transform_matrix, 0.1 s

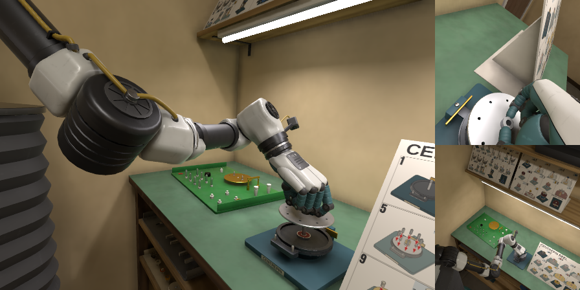R 346 -637 93, 14 -6 -99, -38 -92 0, 5, tips 18 32 106, 18 60 108, 6 45 63, -10 42 56, -22 41 51. Base. Camera -162 -671 323, 88 43 -19, 44 -90 4
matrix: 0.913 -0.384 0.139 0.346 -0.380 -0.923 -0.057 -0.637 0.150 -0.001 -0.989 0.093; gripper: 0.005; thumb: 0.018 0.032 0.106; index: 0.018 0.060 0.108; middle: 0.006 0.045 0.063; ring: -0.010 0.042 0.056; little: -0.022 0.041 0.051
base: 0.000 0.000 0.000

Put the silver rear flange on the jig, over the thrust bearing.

matrix: 0.913 -0.384 0.140 0.346 -0.380 -0.923 -0.057 -0.637 0.151 -0.001 -0.989 0.087; gripper: 0.000; thumb: 0.019 0.043 0.101; index: 0.021 0.047 0.100; ring: -0.010 0.043 0.056; little: -0.021 0.041 0.051
